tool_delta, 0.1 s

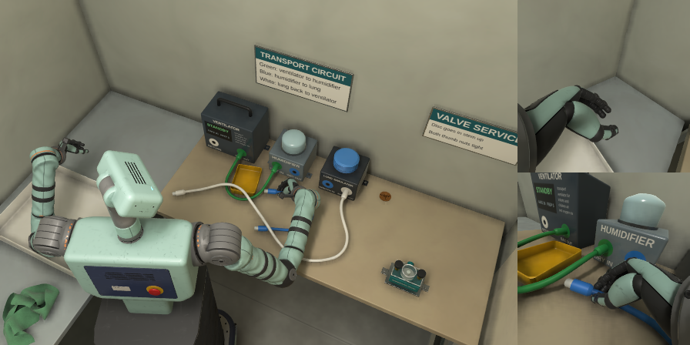R 42 1553 1081, -57 80 17, 20 -7 98, 7, tips 13 29 105, 20 47 105, 6 49 106. L -666 1319 1118, 63 66 41, 65 -17 -74, 23, tips 13 -21 104, 20 -57 106, 5 -57 105. Base. Camera 1569, -2 80 60, 100 3 0

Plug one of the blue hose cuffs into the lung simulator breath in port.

R501500496500500500493t501516495i499494498m499491496 L500500500500500500499t500501500i500500500m500500500 B500500500
